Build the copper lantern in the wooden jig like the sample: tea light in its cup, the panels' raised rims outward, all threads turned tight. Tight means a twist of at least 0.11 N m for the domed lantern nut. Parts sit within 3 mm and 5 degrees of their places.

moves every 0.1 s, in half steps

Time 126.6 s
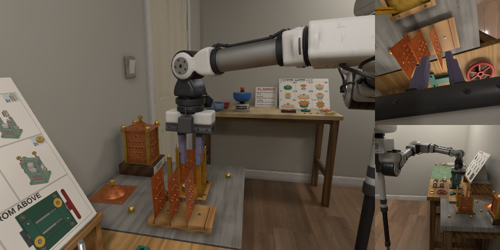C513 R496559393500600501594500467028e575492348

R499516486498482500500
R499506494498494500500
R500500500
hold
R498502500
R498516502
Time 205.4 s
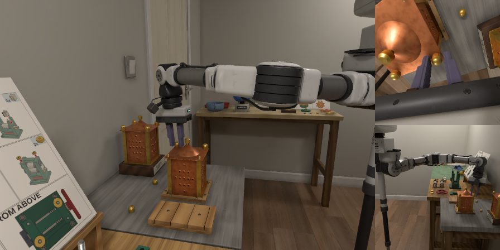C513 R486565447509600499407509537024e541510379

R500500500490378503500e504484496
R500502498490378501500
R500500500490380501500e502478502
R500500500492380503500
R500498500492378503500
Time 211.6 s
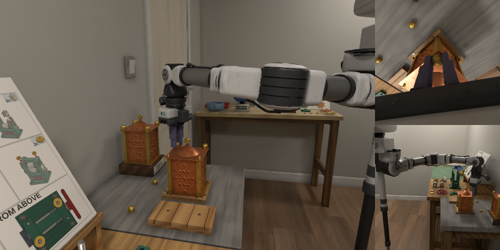C513 R485565447501600500568499573017e543510376

hold
R500500500500498500500
R500500500500474500500
R500500500500430500500
R502500500500396500500e502494498
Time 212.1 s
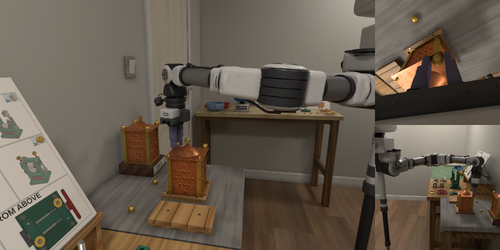C513 R485565446501600500542500591024e543511376

R500500500500384500500
R500500500500382500500e502490498
R500500500500382500500
R500500500500382500500e502486500
R500500500500382500500
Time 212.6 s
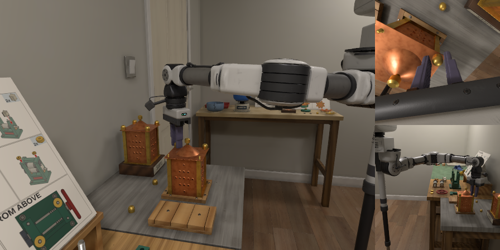C513 R486565446500600500443500582024e543509376

R500498500500382500500e500488502
R500500500500382498500
R500500500500382498500e500490502
R500502502500382500500
R500500500500382500500e502486500
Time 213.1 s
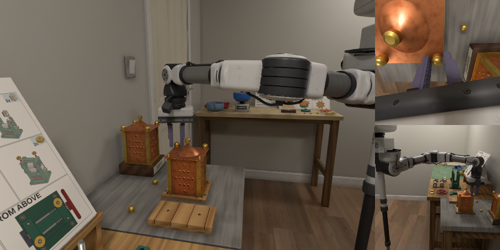C513 R486565447501600500400501503024e543506376

R500500500500382500500
R500498498500380500500e502486500
R500500500500382500500
R500500500500382498500e500484504
R500500502500382498500
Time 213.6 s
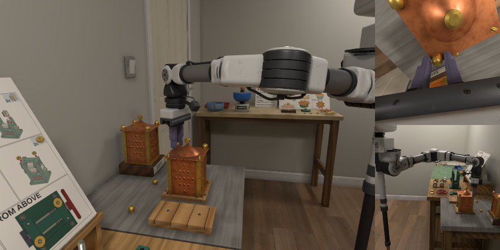C513 R485565446501600500456500410024e544503376

R500500500500382500500e502484502
R500500500500382500500
R500500500500382500500e502484502
R500500500500382500500
R500500500500382500500e502480504
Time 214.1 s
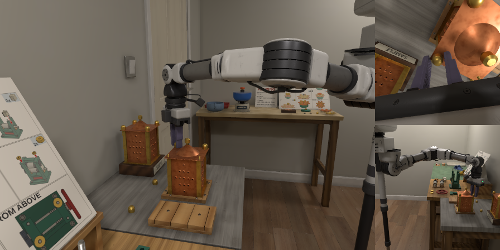C513 R486565446500600500556500417024e544500377

R500500500500382500500
R500500500500382500500e503478506
R502500500500382498500
R500500500500382500500e503478506
R500500500500380500500
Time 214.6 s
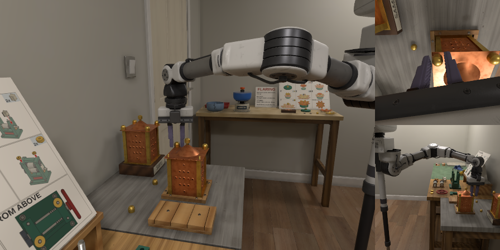C513 R485565446501600500600499506024e545495378

R500500500500406500500e503480506
R500500500502452500500
R500500500500486500500
hold
hold
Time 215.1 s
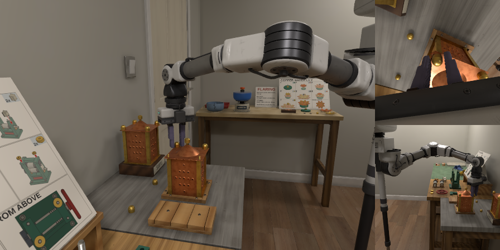C513 R486565447501600500592499538024e545492379

hold
R500500500500500500476
hold
hold
hold
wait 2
